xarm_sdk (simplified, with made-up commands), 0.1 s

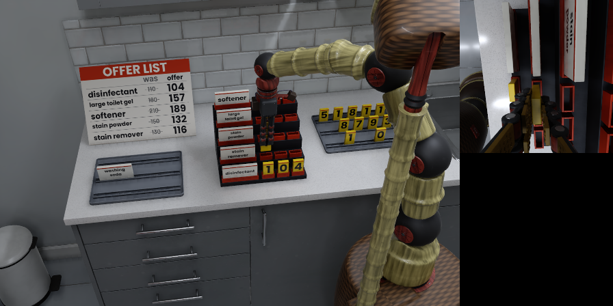R 570 155 153, 1 0 -100, 94 -35 1, 11. Base. Camera -540 814 1142, 70 -33 -63, -45 -89 -3
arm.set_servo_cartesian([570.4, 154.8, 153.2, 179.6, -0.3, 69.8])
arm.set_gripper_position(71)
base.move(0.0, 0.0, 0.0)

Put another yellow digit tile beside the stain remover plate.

arm.set_servo_cartesian([570.4, 154.1, 148.5, 179.6, -0.3, 69.8])
arm.set_gripper_position(1)
